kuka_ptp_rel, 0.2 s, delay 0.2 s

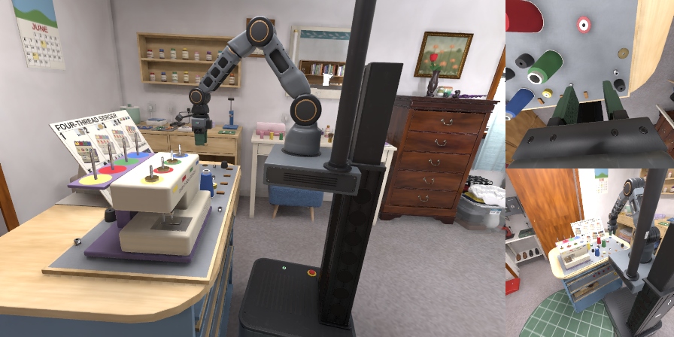R joints 2 30 109 0 41 -12, 493 -16 156, 0 0 -100, 17 -99 0, 42. Torso joints 579. Base. Camera 71 963 406, 18 -93 -33, -98 -20 5

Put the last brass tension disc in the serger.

PTP_REL {A1 3.64, A2 5.62, A3 -3.19, A4 -0.01, A5 -2.44, A6 -3.63}
